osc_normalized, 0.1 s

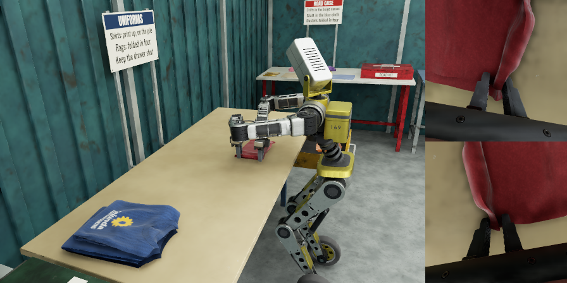R 303 82 833, 4 -4 -100, 1 -100 4, 19. L 426 77 834, -3 -5 -100, -1 100 -5, 20. Base. Camera -182 1711 1620, 40 -84 -37, -91 -41 -5

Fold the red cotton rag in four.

[-0.001, -0.005, 0.000, -0.008, -0.007, 0.001, 0.71, 0.003, -0.010, 0.000, 0.000, 0.000, 0.000, 0.70, 0.000, 0.000, 0.000]
